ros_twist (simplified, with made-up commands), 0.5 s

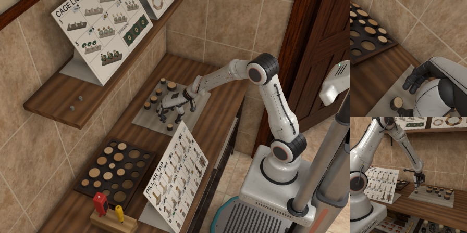R 664 -102 82, 4 1 -100, 97 26 4, 46, tips 21 33 176, 34 100 178, 9 101 178, -14 57 94, -30 55 84. Base. Camera 87 1050 1523, 29 -61 -74, -90 -44 1

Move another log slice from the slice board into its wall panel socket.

twist: {linear: {x: 0.005, y: 0.008, z: -0.052}, angular: {x: 0.00, y: 0.00, z: 0.00}}
gripper: {position: 0.037}
thumb: {thumb_x: 0.000, thumb_y: 0.010, thumb_z: 0.001}
index: {index_x: 0.000, index_y: -0.013, index_z: 0.000}
middle: {middle_x: 0.000, middle_y: -0.009, middle_z: 0.000}
ring: {ring_x: 0.000, ring_y: 0.000, ring_z: 0.000}
little: {little_x: 0.000, little_y: 0.000, little_z: 0.000}
cmd_vel: {linear: {x: 0.000, y: 0.000}, angular: {z: 0.000}}
